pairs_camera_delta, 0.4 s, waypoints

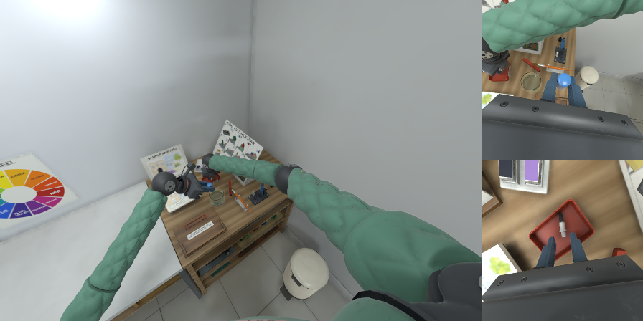R -199 113 1181, -10 53 84, 94 -23 26, 28. L -138 119 792, 66 17 73, 54 58 -62, 21. Base. Camera 929, 0 -73 -68

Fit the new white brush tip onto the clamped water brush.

R: position x=+19 y=-32 z=-42 rotation rx=+1.3 ry=+5.1 rz=+2.7 grip=-4 | L: position x=+0 y=+0 z=+0 grip=-9 | base forward=+0 left=+0 turn_left=+0.0
